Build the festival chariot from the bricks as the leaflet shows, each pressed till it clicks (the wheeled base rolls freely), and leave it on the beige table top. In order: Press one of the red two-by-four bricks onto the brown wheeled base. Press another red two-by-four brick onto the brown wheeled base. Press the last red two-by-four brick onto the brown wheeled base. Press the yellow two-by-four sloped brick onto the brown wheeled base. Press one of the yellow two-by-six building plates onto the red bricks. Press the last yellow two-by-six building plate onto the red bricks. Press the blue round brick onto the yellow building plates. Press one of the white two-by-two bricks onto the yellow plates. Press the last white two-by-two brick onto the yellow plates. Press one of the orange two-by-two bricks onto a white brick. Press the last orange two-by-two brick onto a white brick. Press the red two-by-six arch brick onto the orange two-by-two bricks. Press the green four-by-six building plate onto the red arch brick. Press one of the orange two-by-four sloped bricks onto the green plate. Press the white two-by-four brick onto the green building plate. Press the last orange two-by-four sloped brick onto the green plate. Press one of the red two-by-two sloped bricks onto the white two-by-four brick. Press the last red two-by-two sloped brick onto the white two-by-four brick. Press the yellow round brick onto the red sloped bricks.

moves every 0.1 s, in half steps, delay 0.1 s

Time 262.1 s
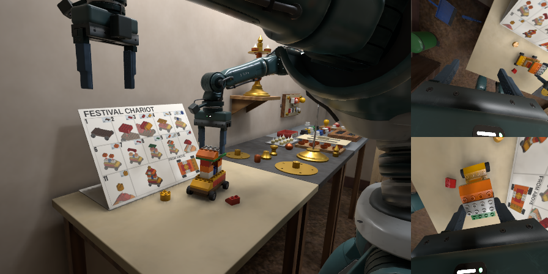C511 R505549444501600499413501549062e569474480 L454500370500600501547500588088e471467300

R502520500
R502526502
R502532502
R502532502
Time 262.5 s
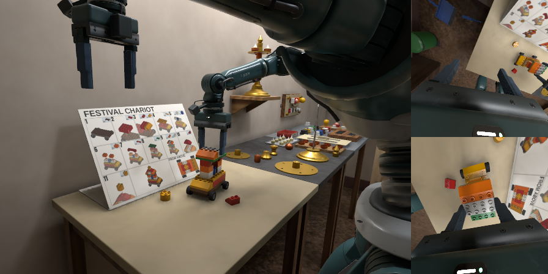C511 R505549444500600499413501549062e568475479 L454500370500600501547500588088e471467299

R503536505
R503536505
hold
hold
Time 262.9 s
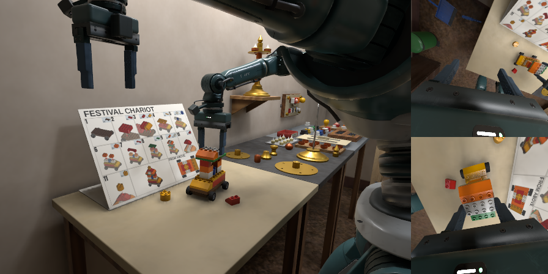C511 R505549444500600499413500549062e568475479 L454500370500600501547500588088e471467299

hold
hold
hold
R503522505
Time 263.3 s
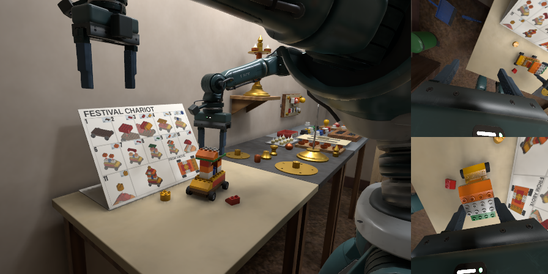C511 R505550444500600499413500549062e568475479 L454499370500600501547499588088e471467299

R503508505
R503504505
R502502502500500498513
hold
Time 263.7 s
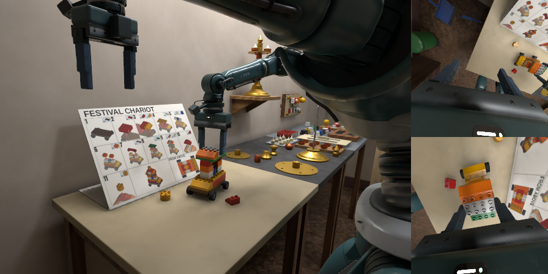C511 R505550444500600499413500549062e569475480 L454500370500600500547500588088e471467300

hold
hold
R500494500
R499470504
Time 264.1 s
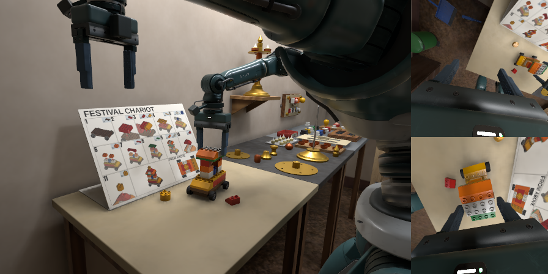C511 R505550445501600499413501549075e568475480 L454500370500600501547500588088e471467300

R502450516500502502500
R506456559495518503500
R508476602491540507503
R507498622486564512500
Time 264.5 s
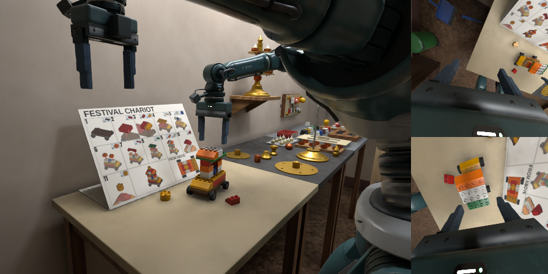C511 R506542450500600498415501553075e573472482 L454500370500600501547499588088e471467300

R507512622484582516500
R505516624487592520500e580514534
R502516626490594525500e569512526
R498522625494592525500e556514518
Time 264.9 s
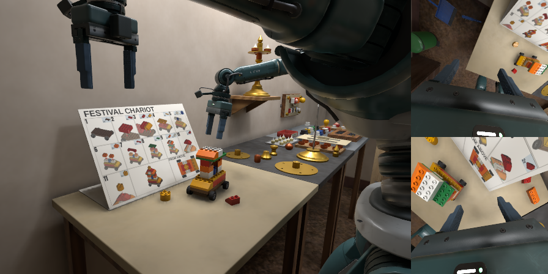C511 R508543480481598493466501594078e589475491 L454499370500600501547500588088e471467299

R492530626500592526500e539518512
R482536625505592525500e514516504
R475542622509590525500
R467552617511580522500
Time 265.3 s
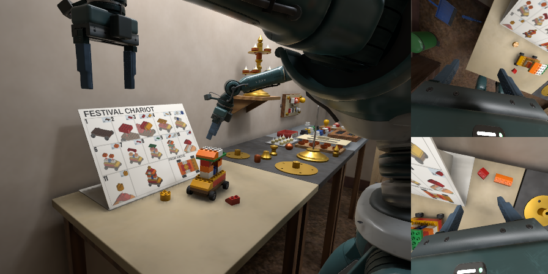C511 R506550508464592513534500594078e598478493 L454500370500600500547500588088e471467300

R464560608512566516500
R471564577509540509500
R480560544506516503500
R490542517502504500500
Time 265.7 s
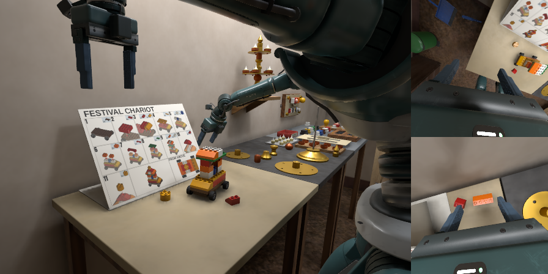C511 R500563528464587534569501572078e588487490 L454500370500600500547500588088e471467300

R496522501
R498508498
hold
hold
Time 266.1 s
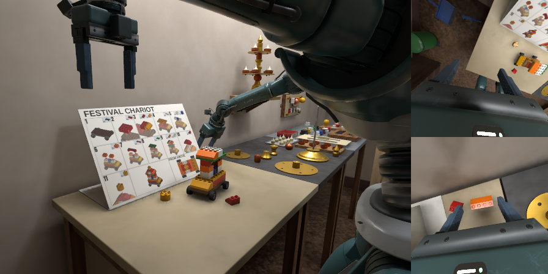C511 R499567529464587534570500572078e584491488 L454500370500600501547500588088e471467300

R497524506500502500500
R495544509
R495554505
R498548502502502500500
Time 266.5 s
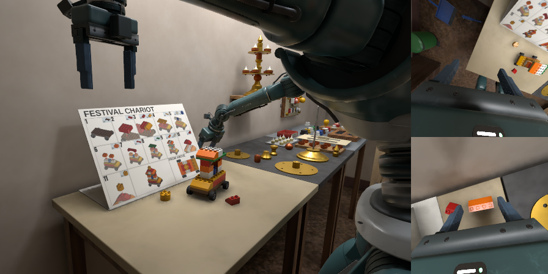C511 R498573530465587534570500571078e582494486 L454500370500600500547500588088e471467300

R500530500
hold
hold
R500500500500500500460
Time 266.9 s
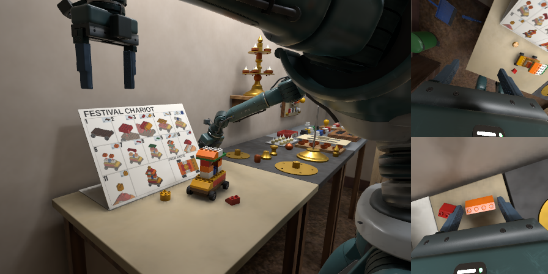C511 R498579530465587535571500571078e579499483 L454500370500600500547500588088e471467300

R500500500500500500460
R500500500500500500460
R500500500500500500460
R502500500500500500490
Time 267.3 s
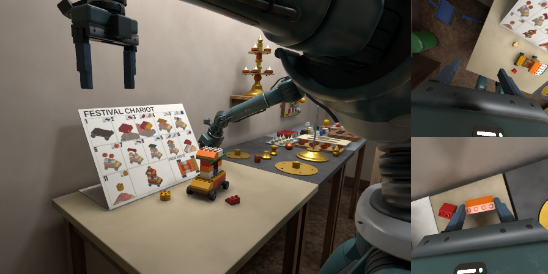C511 R498579530465587535571500571062e579499483 L454500370500600500547500588088e471467300

R500500500500500500490
R500500500500500500490
hold
hold
hold
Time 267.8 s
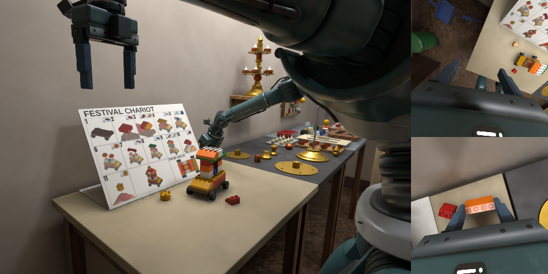C511 R498579530465587535571500571062e579499483 L454500370500600500547500588088e471467300

hold
R500474500
R503444496
R512420473498508500500
R524414447498518500500
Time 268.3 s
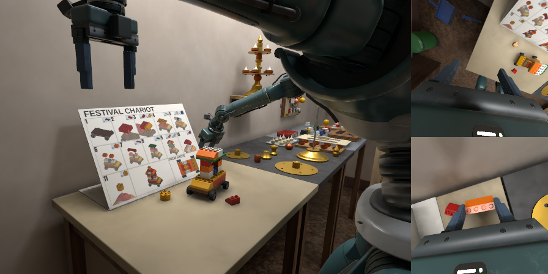C511 R499571529465587536571500570062e582495486 L454500370500600500547500588088e471467300

R533414426500536500500e529426522
R539420413498554498500
R538428402498564498500
R533436394500568498500
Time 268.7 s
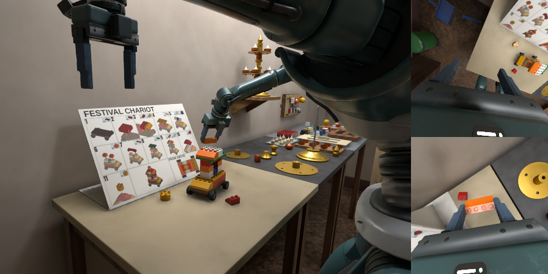C511 R506552513477587544589501545062e589480491 L454500370500600500547500588088e471467300

R524444386500568498500
R515452381500568498500
R506460374498568498500e421488456
R500464371498568498500e415490445
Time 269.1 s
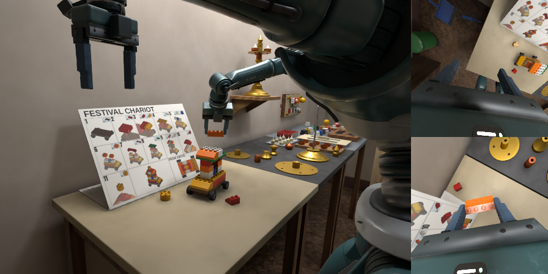C511 R510541488501587550600501497062e580474487 L454500370500600500547500588088e471467300

R498466370500564498500
R498470370500554500500e426482437
R498490387500536500500e436468436
R497512411500518500500e451482447
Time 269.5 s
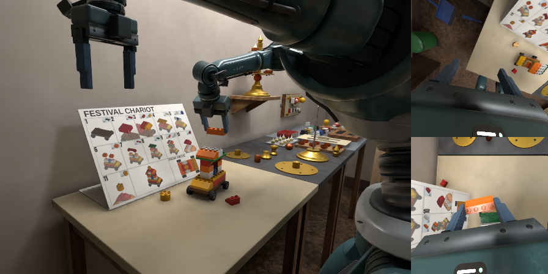C511 R510534464520587545591500459062e563471474 L454500370500600500547500588088e471467300

R497524449e472504470
R498526484e489514490
R500522500498500500500e496510497
R500514500e500504500
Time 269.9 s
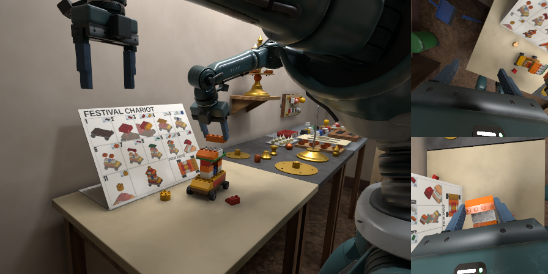C511 R509539451524587544587500451062e556470467 L454500370500600500547500588088e471467300

Re500502500
hold
hold
hold
hold
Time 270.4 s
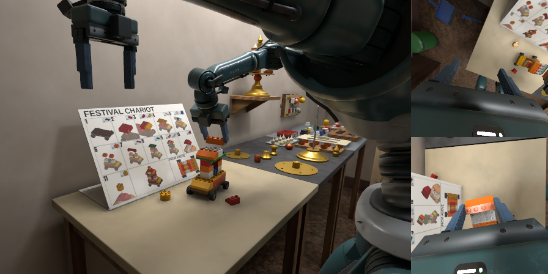C511 R509540451524587543587500451062e556471467 L454500370500600500547500588088e471467300

R502504502
R501510504
R501518504
R502522502
R500522498
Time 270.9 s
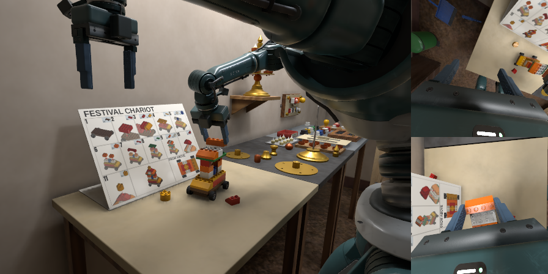C511 R510542452524587543587500451062e556472467 L454500370500600501547500588088e471467300

R499518496
R498514498
R500510500
R500508500
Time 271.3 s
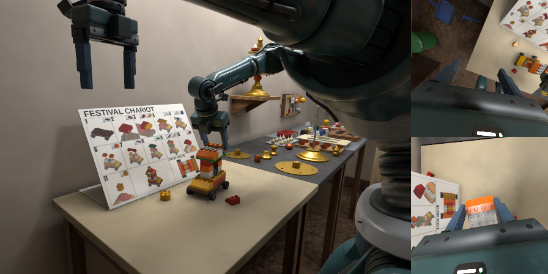C511 R509546451524587544587500451062e555474467 L454500370500600501547500588088e471467300

R500506500
R500504500
R500504500
hold
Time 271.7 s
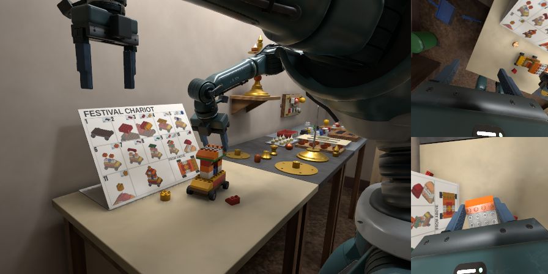C511 R509547452524587544587500451062e555475467 L454500370500600501547500588088e471467300

hold
hold
R502512500
R502520500
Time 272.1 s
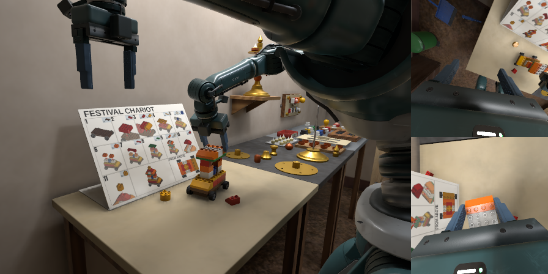C511 R509547451524587544587500451062e555475466 L454500370500600501547500588088e471467300

R500526500
R502532500
R502532500498500502500
R502534502
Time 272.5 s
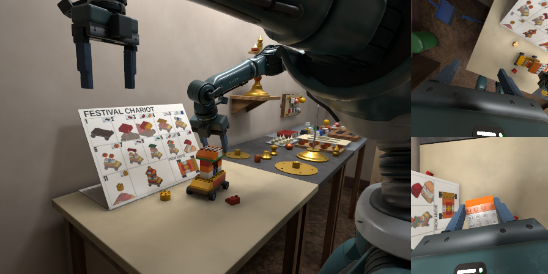C511 R509548451524586544587501451062e554476466 L454499370500600501547499588088e471467300

R502536502
hold
hold
hold
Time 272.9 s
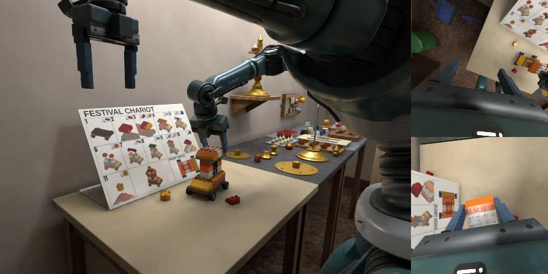C511 R509548451524586545587501451062e554476465 L454500370500600501547499588088e471467299

hold
R503536505
hold
hold
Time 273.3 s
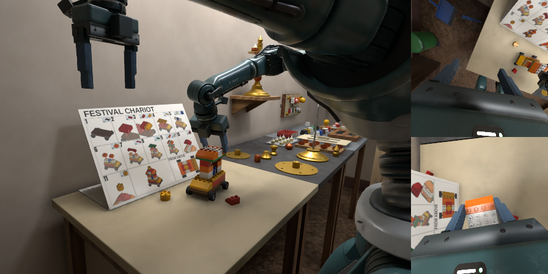C511 R509548451524586545587501451062e554476466 L454500370500600501547499588088e471467299

R503522505
R503508505
R503504505
R502502502498500500513
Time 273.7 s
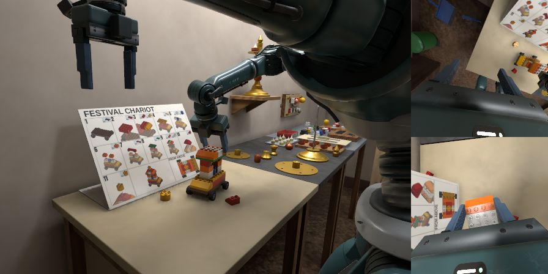C511 R509548451524586545587501451062e555475466 L454500370500600501547500588088e471467300

R500500500
hold
hold
R500496500
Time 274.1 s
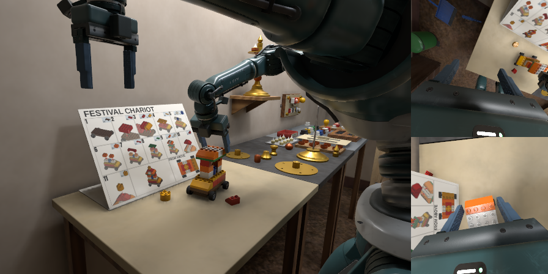C511 R509548451524587544587500451075e555475466 L454500370500600501547500588088e471467300

R500478500
R503458492498496502500
R519454462493478503500
R534464432487458504470
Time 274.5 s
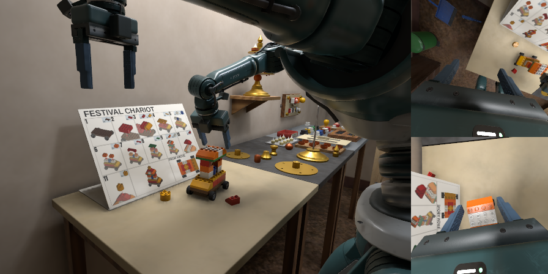C511 R510543451523587544588501452075e556473467 L454500370500600500547500588088e471467300

R540488417479438505500
R541514413475424503500
R535542422474420500500
R527566435472420496500
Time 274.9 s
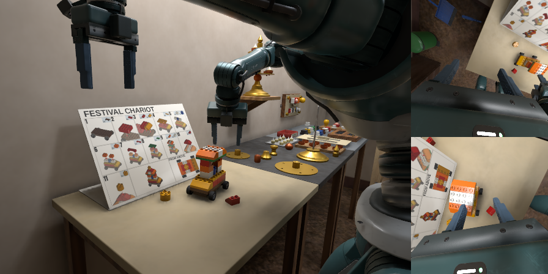C511 R517540435502593537600500494056e560469471 L454500370500600501547500588088e471467300

R518586456475424492500
R510592475479434493500e516550516 Le500500500
R503584490487458494500e509544507
R500568498494482497500e502538500
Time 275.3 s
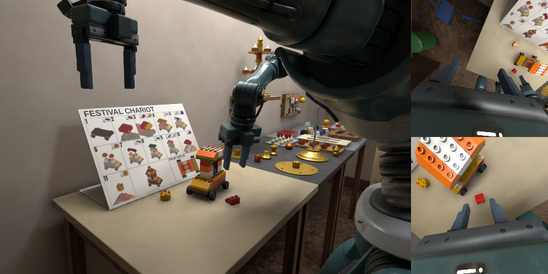C511 R521557424491598518588500548045e563479475 L454500370500600501547500588088e471467300

R500544498e498524498
R500522500
R498506500
R500504500500500500500
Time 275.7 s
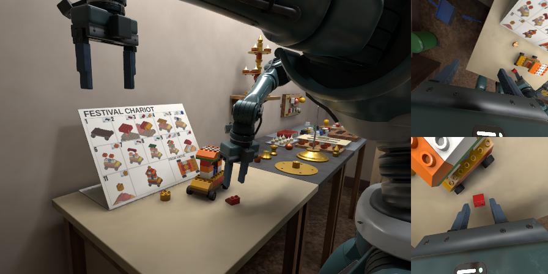C511 R521568424491598515584500555045e563484475 L454500370500600500547500588088e471467300

hold
hold
R501522496500502500500
R499544494
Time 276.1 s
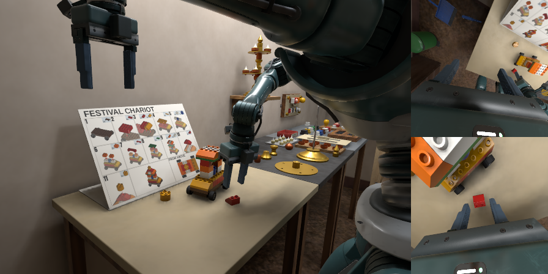C511 R521568424491598515584500555045e563485475 L454500370500600501547500588088e471467300

R499554494500502500500
R498550498
R500530500
R500510500
